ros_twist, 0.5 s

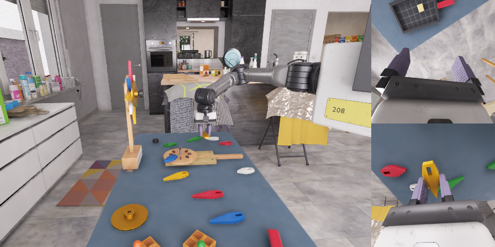R 292 -514 818, 0 0 -100, 92 -40 0, 28. L 487 235 1049, 10 -30 -95, -93 -37 2, 94. Base. Camera 857 248 1159, -49 -82 -30, -85 52 -1

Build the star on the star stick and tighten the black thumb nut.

right_twist: {linear: {x: 0.053, y: 0.051, z: 0.000}, angular: {x: 0.00, y: 0.01, z: -0.72}}
right_gripper: {position: 0.000}
left_twist: {linear: {x: 0.000, y: 0.000, z: 0.000}, angular: {x: 0.00, y: 0.00, z: 0.00}}
left_gripper: {position: 0.094}
cmd_vel: {linear: {x: 0.000, y: 0.000}, angular: {z: 0.000}}
